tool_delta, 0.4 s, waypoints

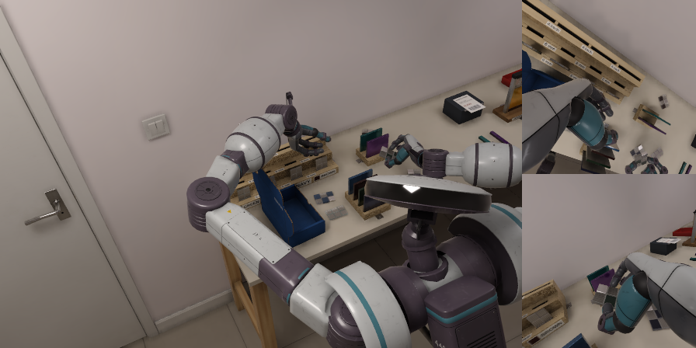R 347 1229 1392, -64 67 39, 42 -12 90, 25, tips 24 27 134, 25 88 136, 9 55 79. L 99 1139 1385, 87 47 15, 49 -83 -26, 32, tips 22 -32 153, 30 -85 155, 5 -84 155. Base. Camera 1361, -7 67 74, 99 11 0

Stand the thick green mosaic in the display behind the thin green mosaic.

R620447561517520467485t500505498i501493497m500500500 L500501500500500500501t500500500 B500500500
